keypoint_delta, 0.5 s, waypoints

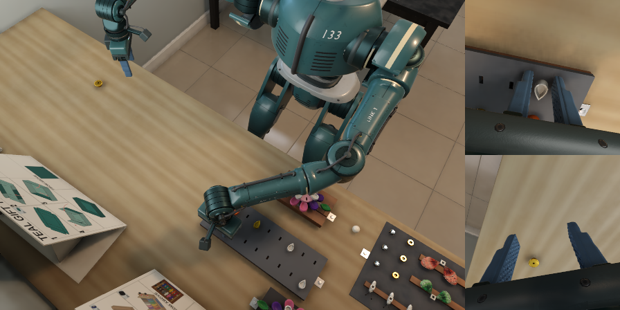R -329 804 794, -1 100 -1, 7 -1 -100, 62. L -27 932 288, 0 100 0, -81 0 59, 25. Base. Camera 962, 1 87 50, 100 -1 0

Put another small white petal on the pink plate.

L500494501510501491489501507 B500500500
